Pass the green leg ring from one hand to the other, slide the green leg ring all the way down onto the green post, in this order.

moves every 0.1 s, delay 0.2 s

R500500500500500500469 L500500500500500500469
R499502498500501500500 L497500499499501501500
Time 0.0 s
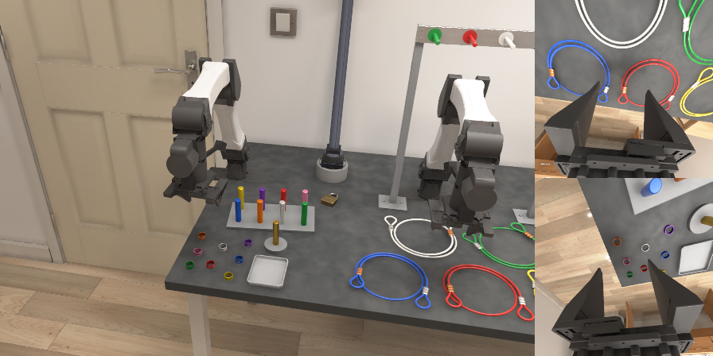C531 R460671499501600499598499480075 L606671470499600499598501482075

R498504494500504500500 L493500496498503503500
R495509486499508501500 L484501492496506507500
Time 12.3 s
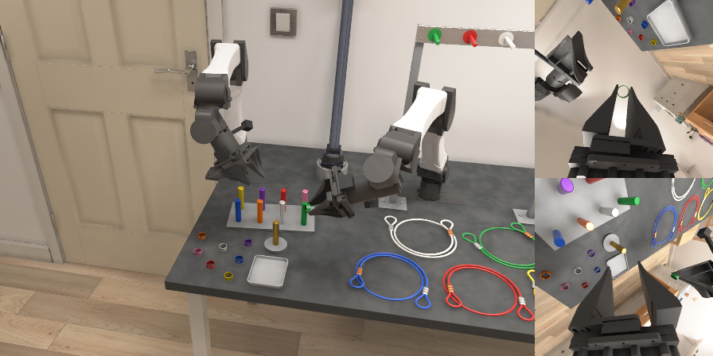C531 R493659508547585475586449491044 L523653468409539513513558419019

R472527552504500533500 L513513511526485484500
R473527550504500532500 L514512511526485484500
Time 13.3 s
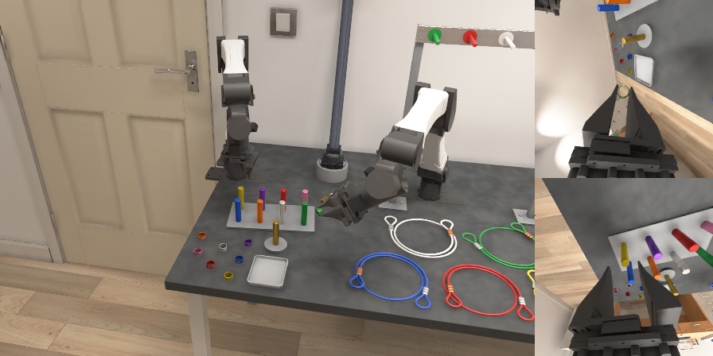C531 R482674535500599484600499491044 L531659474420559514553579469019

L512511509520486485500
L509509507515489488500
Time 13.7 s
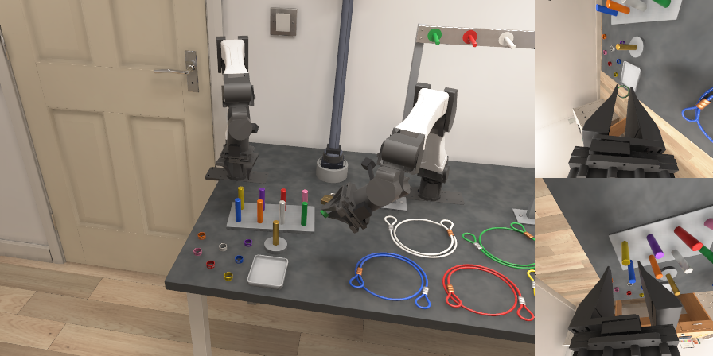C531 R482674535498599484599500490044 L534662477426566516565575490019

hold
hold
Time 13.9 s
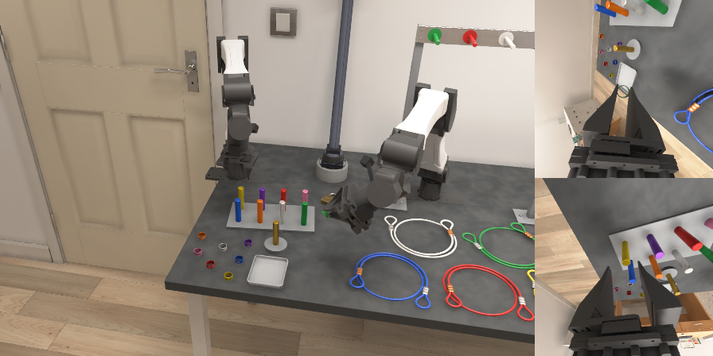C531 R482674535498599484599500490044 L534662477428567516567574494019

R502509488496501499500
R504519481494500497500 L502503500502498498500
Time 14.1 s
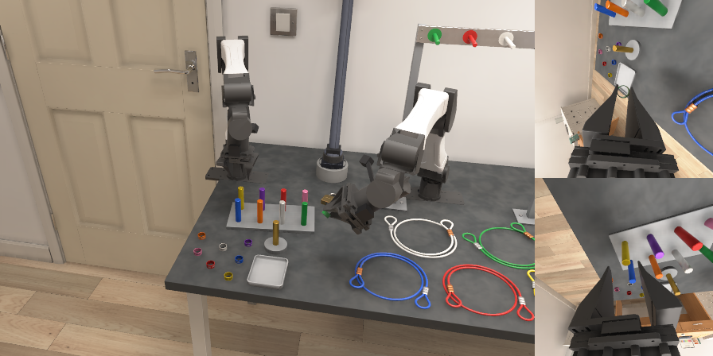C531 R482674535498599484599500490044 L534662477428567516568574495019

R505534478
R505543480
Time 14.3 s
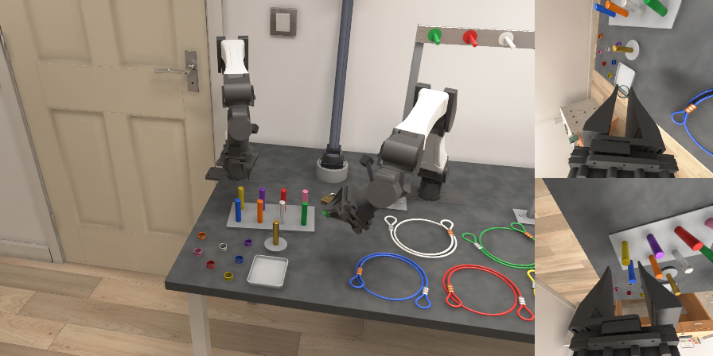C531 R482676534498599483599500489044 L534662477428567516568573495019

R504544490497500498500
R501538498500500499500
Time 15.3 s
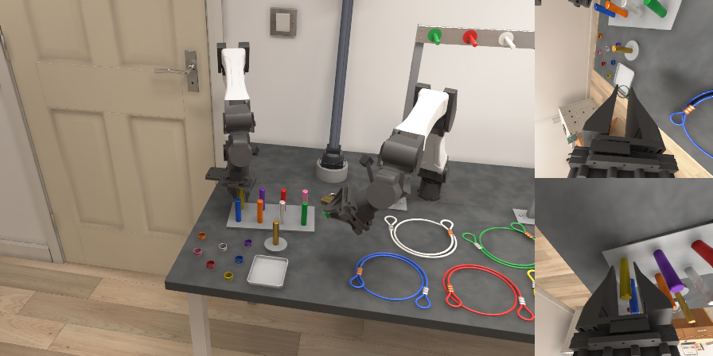C531 R482692533499599484599499489016 L535663478429568517569573497019

R507499496498503496500 L511509508515486485500
R514498493497506494500 L513510510518483482500
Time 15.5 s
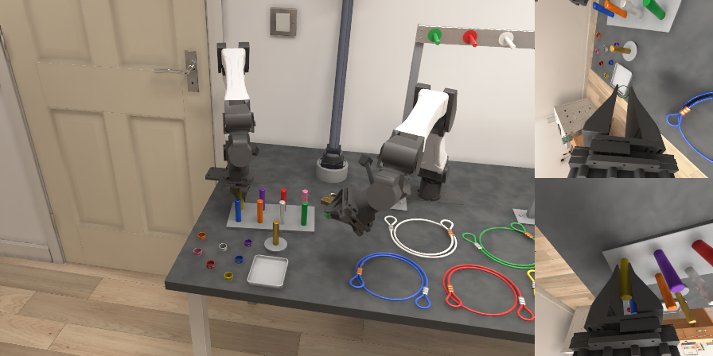C531 R482692533499599484599499489016 L535664478430570517571570502019

R522497490497509492500 L514510511519482481500
R531496488496512491500 L515510511520481480500
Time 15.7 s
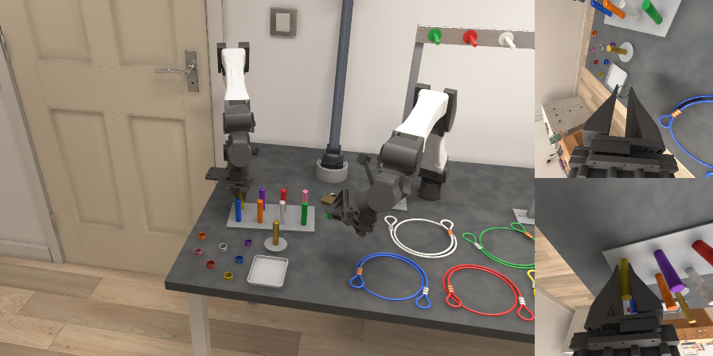C531 R483692533500599484599499489016 L536665479434573518575565511019

R543496485496514490500 L515510512520481480500
R552496483495516490500 L515510512520481480500
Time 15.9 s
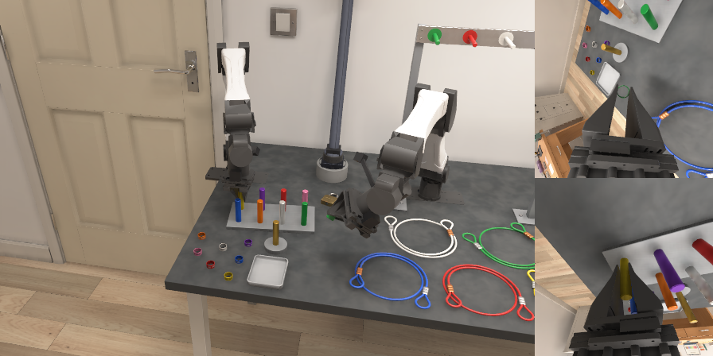C531 R484692533499599484599499486016 L538667481438576519579558523019

R558496481495517490500 L515510512520481480500
R561496480495519490500 L515510512520481480500
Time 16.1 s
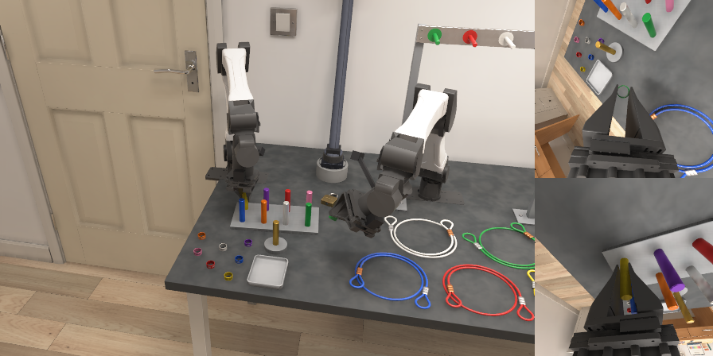C531 R489692533499599484599498483016 L540668482443579522581549533019

R562495479495519490500 L516510512520481480500
R562495479495520490500 L516511513521481480500
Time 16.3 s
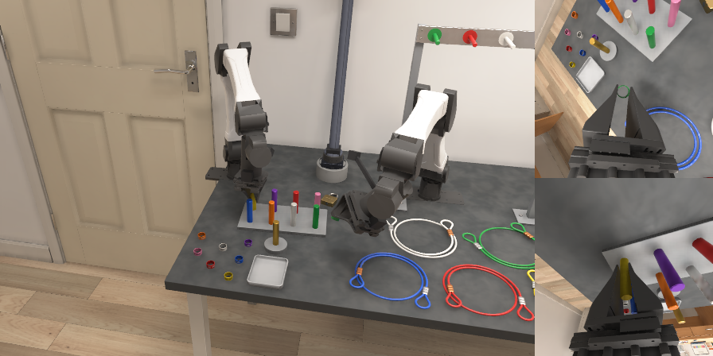C531 R495692532499599485598498479016 L541669484448582524581539543019

R563495479495520490500 L516511512520481480500
R561495480495520489500 L514511512519482481500
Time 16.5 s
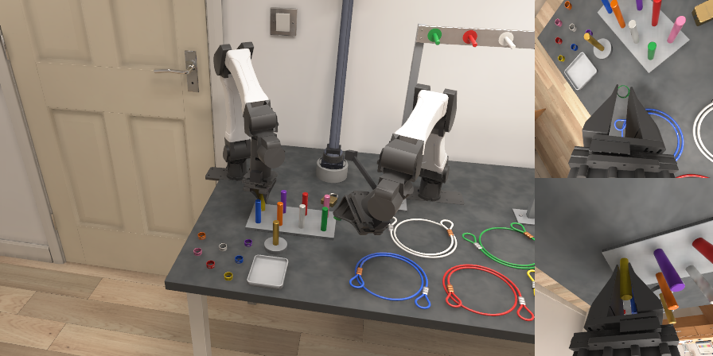C531 R502692531498599485596498473016 L543670485452584527580528553019

R557495480494519489500 L512510510517485483500
R549495481494517490500 L510508508513488487500
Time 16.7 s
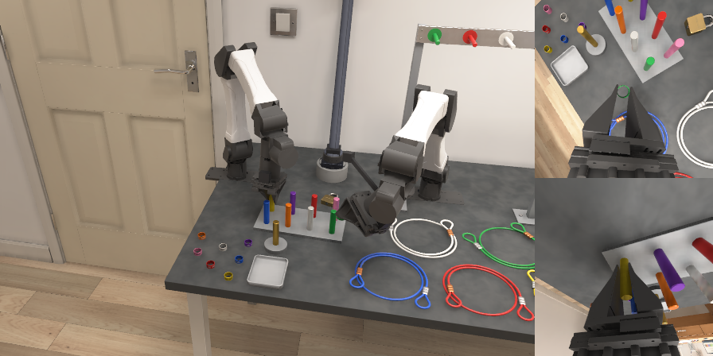C531 R508692531497599485595498468016 L545671487457585531577517561019

R537496483495513491500 L508506505509491490500
R525497486496509492500
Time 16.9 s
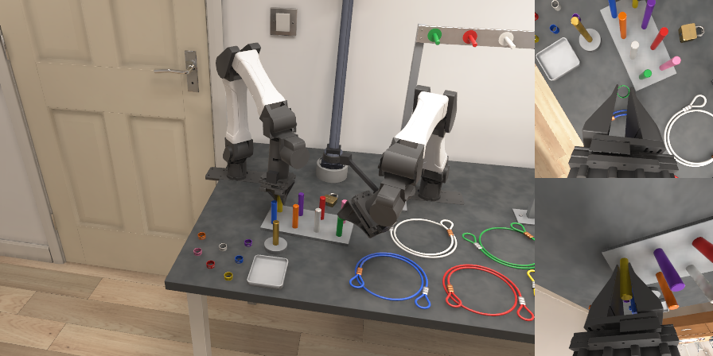C531 R513692530496599485593498463016 L546672488460585535574508566019

R510499493498505496500
R500501498500501500500 L502502501502498497500
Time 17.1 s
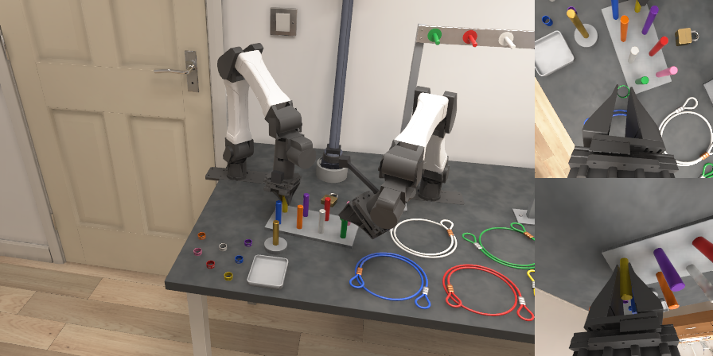C531 R515692530495599486591498459016 L547673489462585536572503569019

R498501500
R499501500500500500500
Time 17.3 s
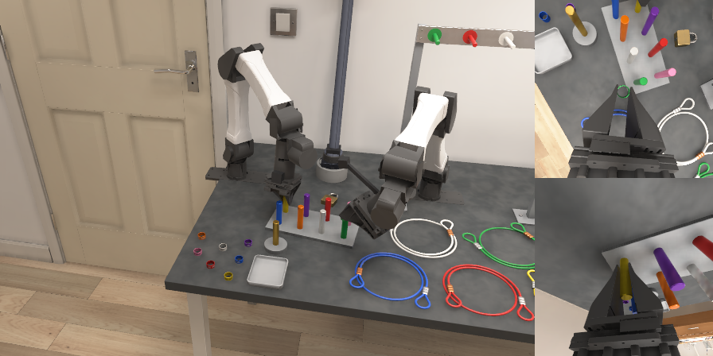C531 R515692530495599486591499459016 L547673489462585536572502570019

R500501500500500500500 L502502500
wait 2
L504502505500502498500
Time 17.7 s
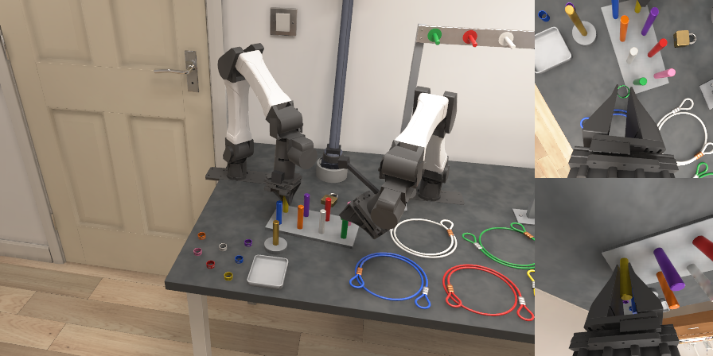C531 R515692530495599486591499459016 L547673489462585537572501570019

L507503512500506497500
L510504520500509497500
L512503526500512497500
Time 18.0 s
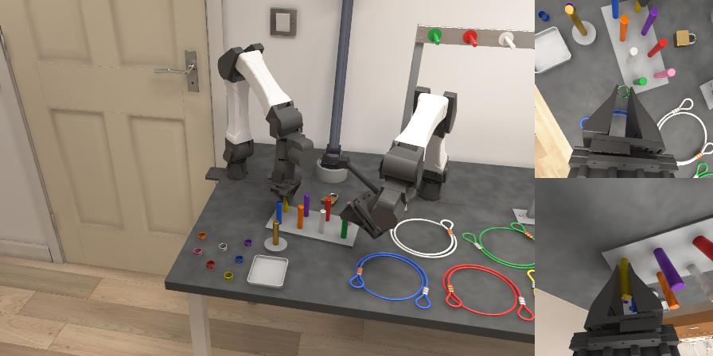C531 R515692530495599486591499459016 L547673490463585538572501569019

L510502527500512498500
L506502523500510499500
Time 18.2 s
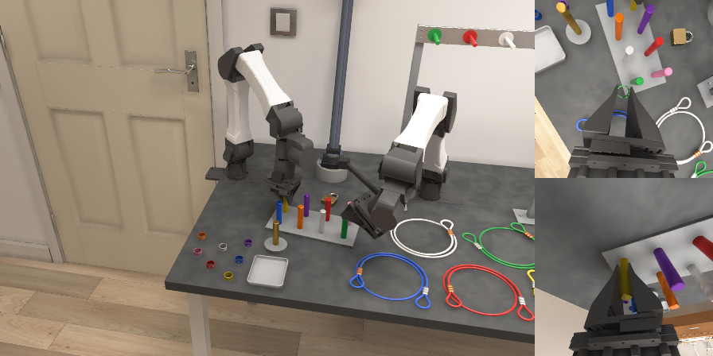C531 R515692530495599486591499459016 L548674493466585539575499566019

L502503515499507501500
L498504508499503503500
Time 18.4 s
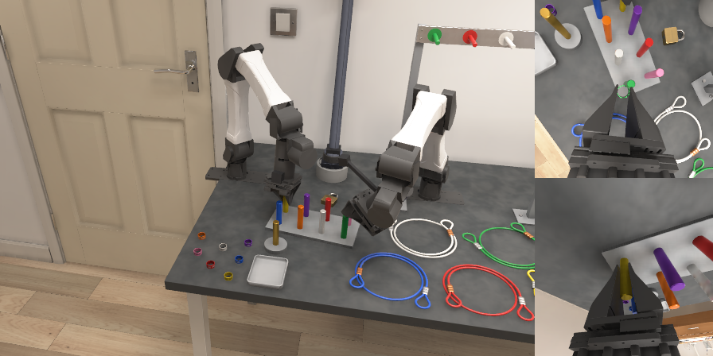C531 R515692530495599486591499459016 L549674497469585542578498562019

L497505503499501503500
L497504500
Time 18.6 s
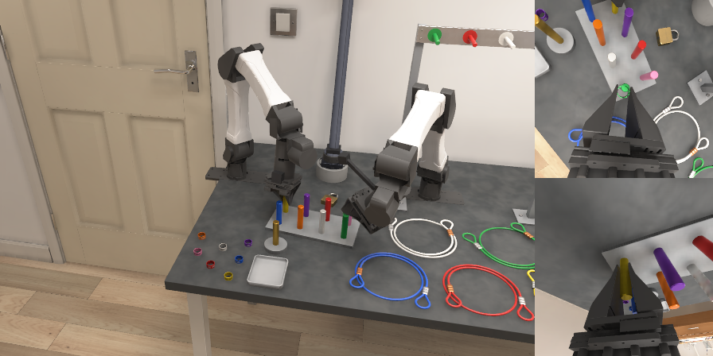C531 R515692530495599486591499459016 L550675499470585543580498560019

L496502499499500503500
hold
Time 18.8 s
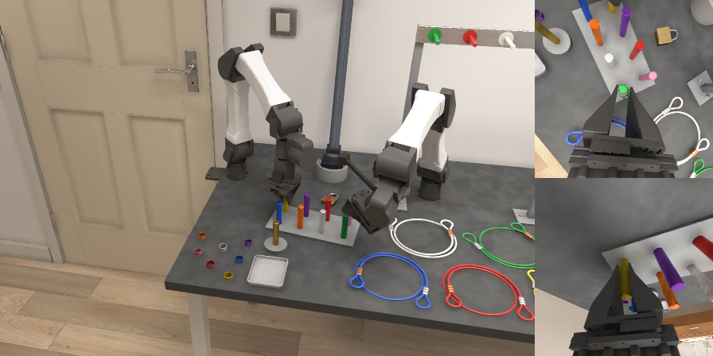C531 R515692530495599486591499459016 L550676499470585543580498560019

hold
hold
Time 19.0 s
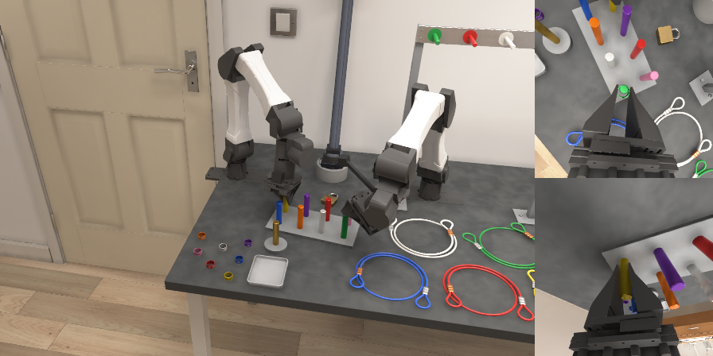C531 R515692530495599486591499459016 L549677499469585543580499560019

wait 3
L499497503502500501500
L500496506504499500500
L500497507505499500500
hold
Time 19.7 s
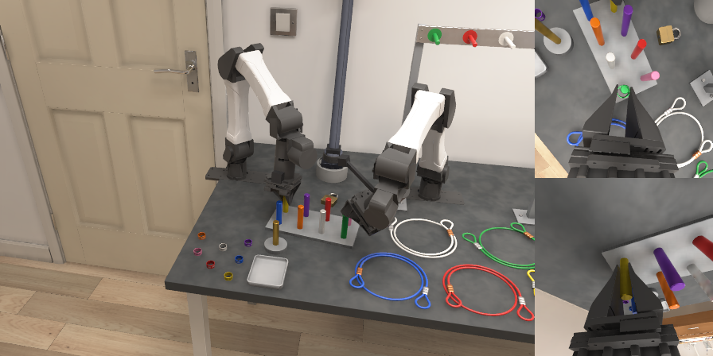C531 R515692530495599486591499459016 L549677499469585543580499560019

hold
hold
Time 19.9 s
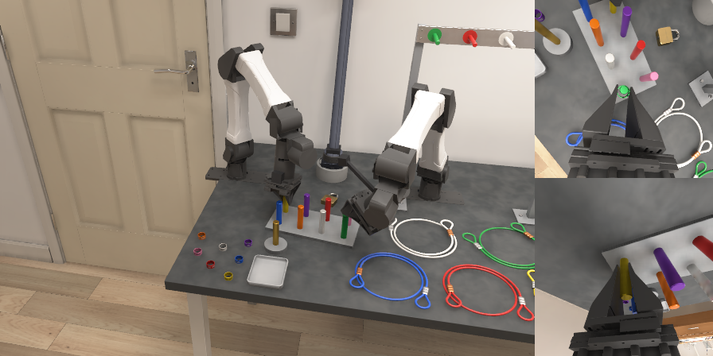C531 R515692530495599486591499459016 L550676500469584544580498560019

hold
hold
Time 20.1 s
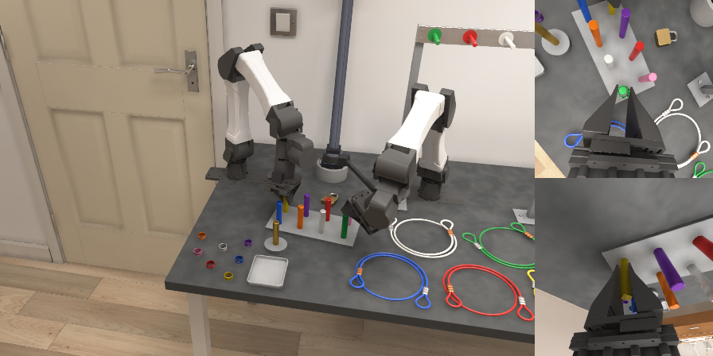C531 R515692530495599486591499459016 L550676500469584545580497561019

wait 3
L501502500500500499500
L502505498498500498500
L502506497
L501506497
L500506497498500499500
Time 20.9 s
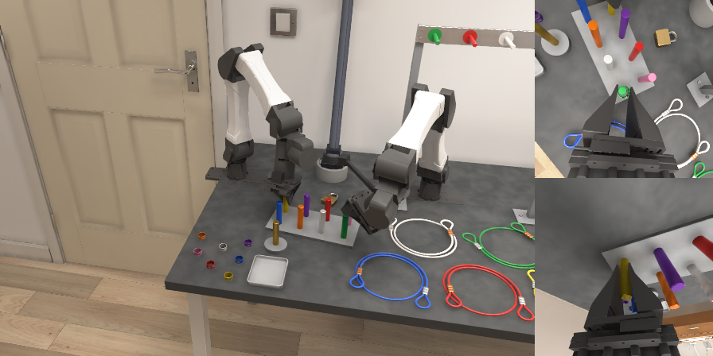C531 R515692530495599486591499459016 L550677500470584545580497560019

hold
L500506499499500500500
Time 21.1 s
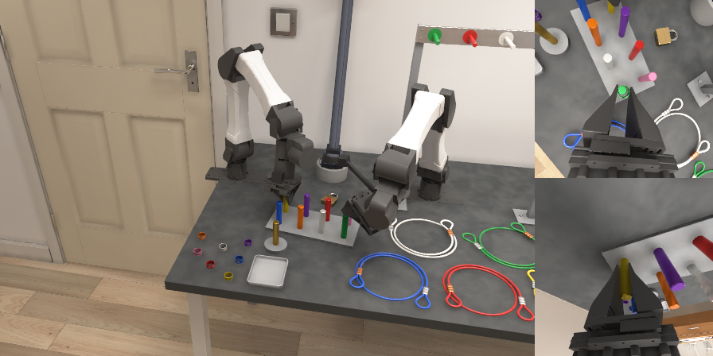C531 R515692530495599486591499459016 L550677500470585544580497560019

L500507498
L500508499
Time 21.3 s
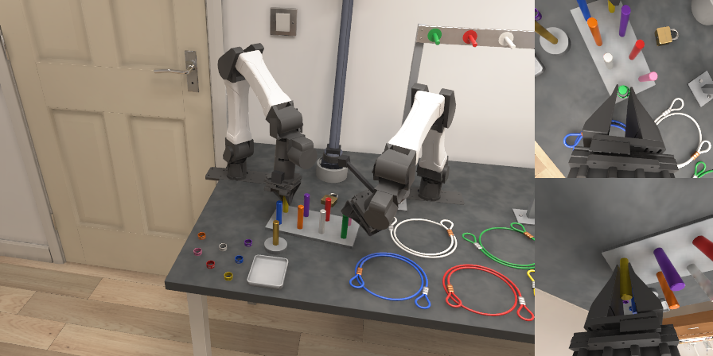C531 R515692530495599486591499459016 L550678500470585544580497560019

L500508499
hold
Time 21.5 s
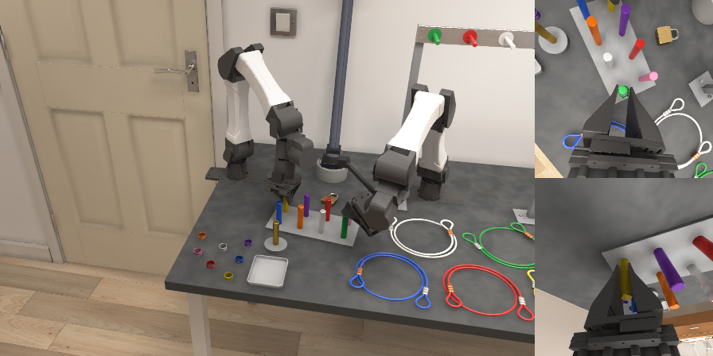C531 R515692530495599486591499459016 L550678500470585544580497560019

hold
hold
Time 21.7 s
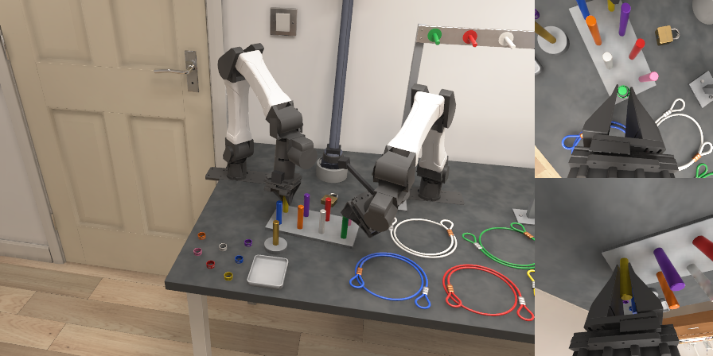C531 R515692530495599486591499459016 L550679500469584544580497560019

hold
L499508497498500500500
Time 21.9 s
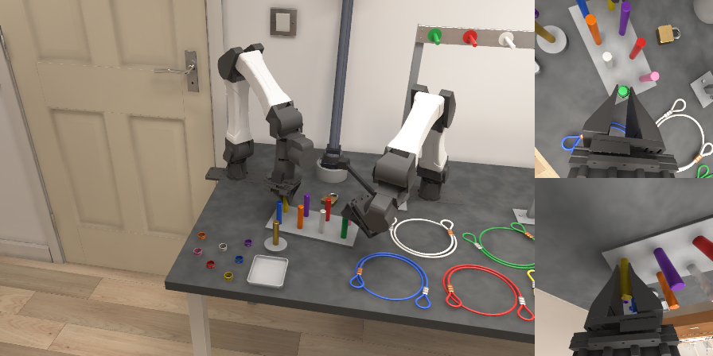C531 R515692530495599486591499459016 L550679500469584544580498560019

L498515495497500501500
L497524493496500501500
L497531492
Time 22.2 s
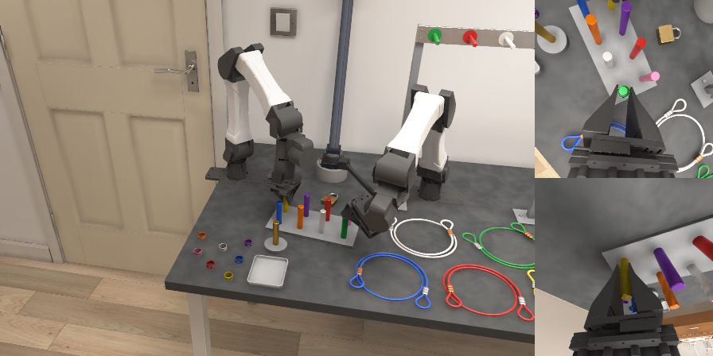C531 R515692530495599486591499459016 L550680500469585544580498560019

L497535493
L498536494
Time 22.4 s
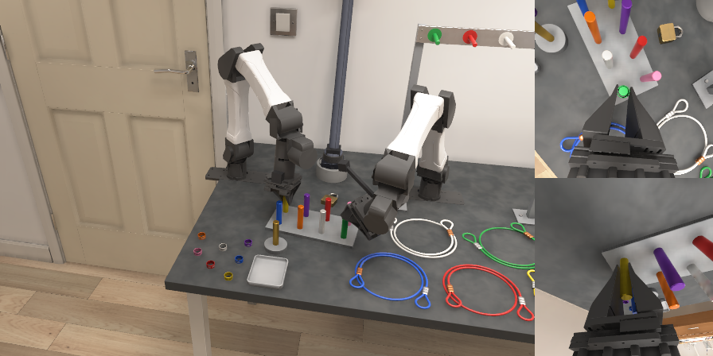C531 R515692530495599486591499459016 L550682500469584544580498561019

L499534495497500500500
L500530496498500500500
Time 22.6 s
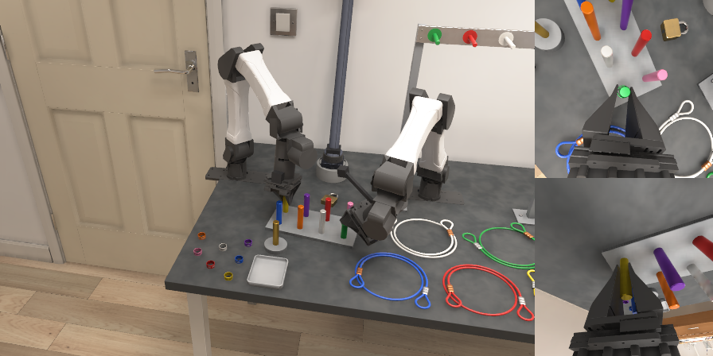C531 R515692530495599486591499459016 L550687500469584544580498560019

L501523498499500499500
L501516499
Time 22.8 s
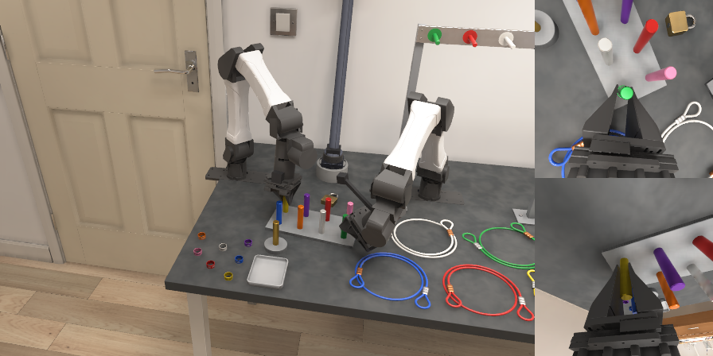C531 R515692530495599486591499459016 L550692500469585544580498561019

L501510499
L501507499
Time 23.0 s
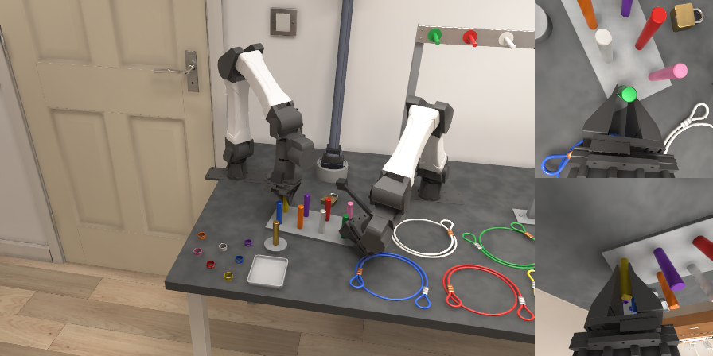C531 R515692530495599486591499459016 L550695500469584544580498561019

L501505498499500499500
hold
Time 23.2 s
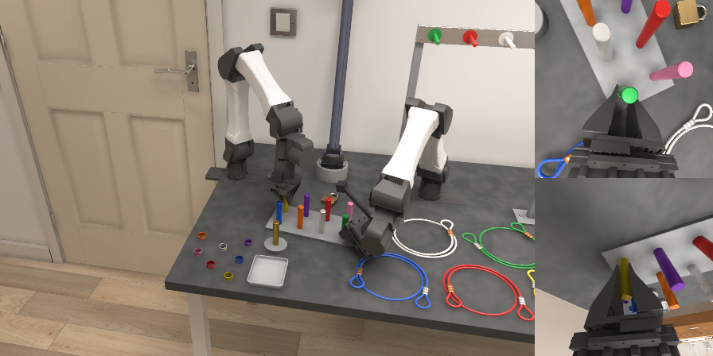C531 R515692530495599486591499459016 L550696500469584544580498561019

hold
L500500500500500500500
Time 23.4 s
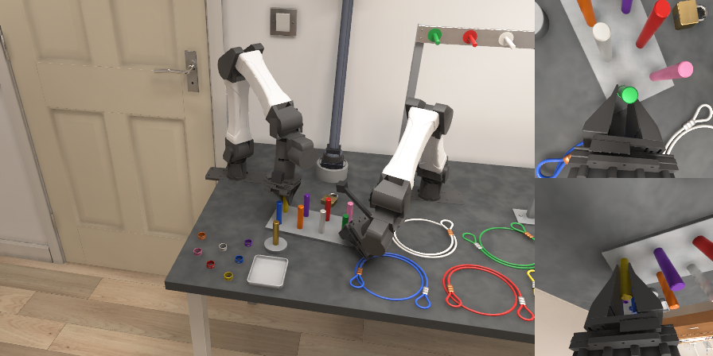C531 R515692530495599486591499459016 L550696500469584544579498561019

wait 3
L500501500500500500517
hold
hold
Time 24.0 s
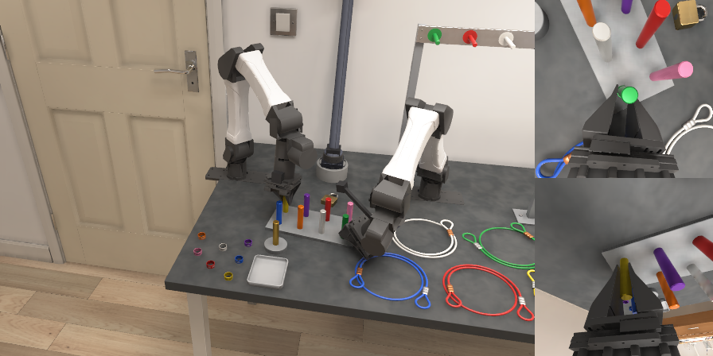C531 R515692530495599486591499459016 L550695500469584544579498561032

hold
hold
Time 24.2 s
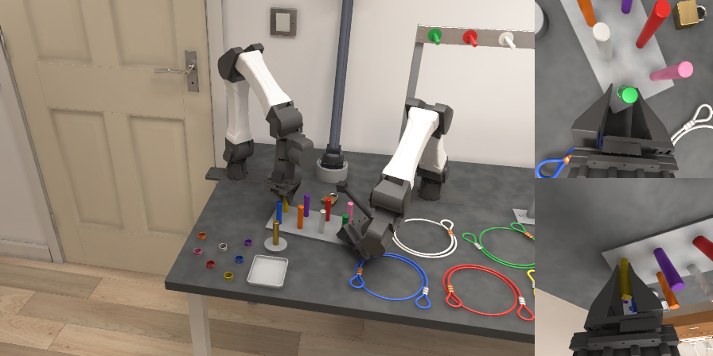C531 R515692530495599486591499459016 L550696500469584544579498561036

L501503500500500499500
L502505499499501498500
L504502500500501498500
L507498500501501497500
L510488499502502497500
R500500500 L513478497
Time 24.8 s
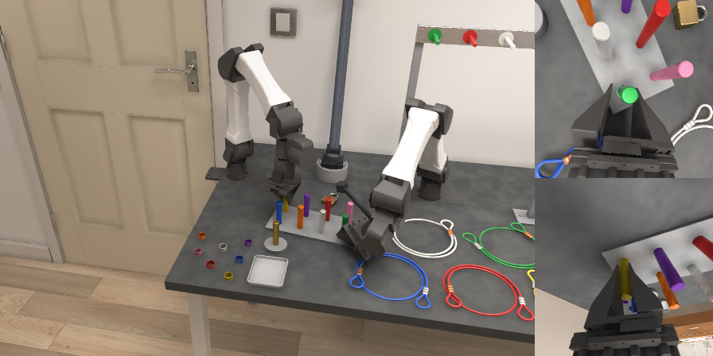C531 R515692530495599486591499459016 L550696500469584544579497561036

R494501504502499503500 L515468492501503498500
R485502510504497507500 L517460487499503499500
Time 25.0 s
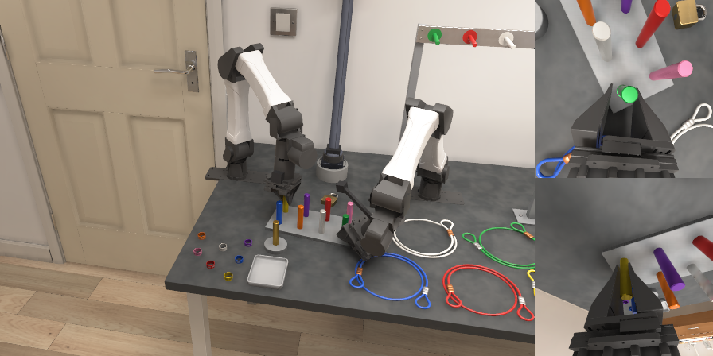C531 R515692530495599486591499459016 L551694499470584544579497561036

R477502514506494509500 L517453481495503501500
R469502517507491510500 L517451477492502503500
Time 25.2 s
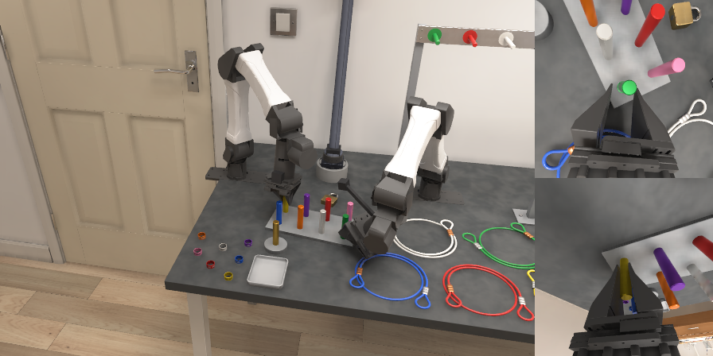C531 R515692530494599486591499459016 L552690497470585544580497561036

R460502518507487510500 L515457478492501504500
R451502519506483510500 L511466480492501503500
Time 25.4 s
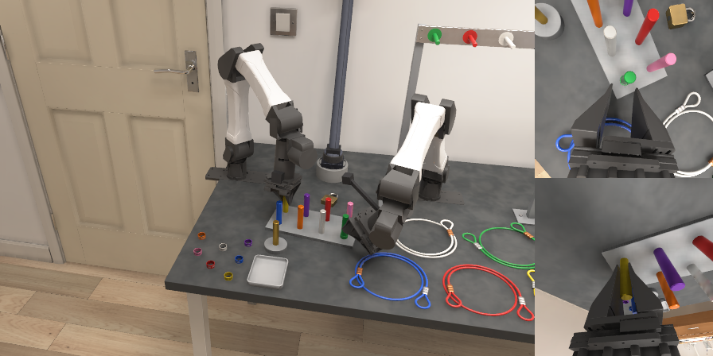C531 R514692530494599486591500459016 L553683493468586541580501560036

R445502520506481511500 L508478487494501502500
R444501519506480510500
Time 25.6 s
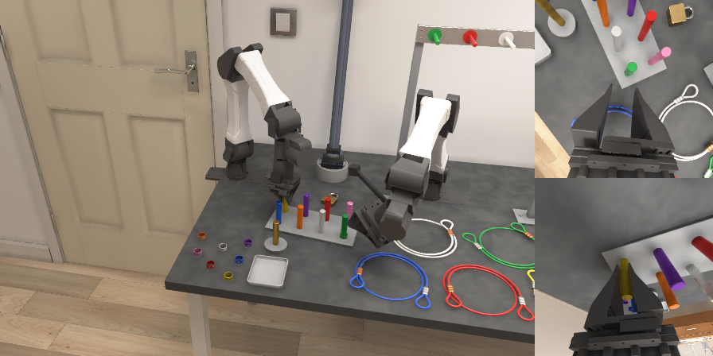C531 R512692531496599486592499462016 L555677489465587536579506561036

R444501518506480510500
R445501518506480510500
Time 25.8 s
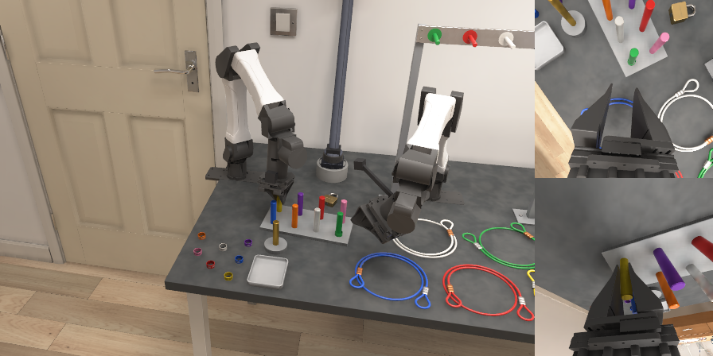C531 R507692532496599486594499467016 L556673486464587533579510561036

R446500517506481509500
R446500517506481509500
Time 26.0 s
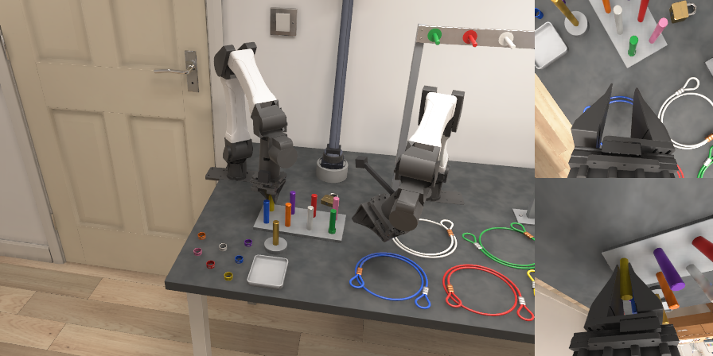C531 R501692532496599486596500472016 L556673486464587533579510560036

R447499516506481509500
R448499515505482509500
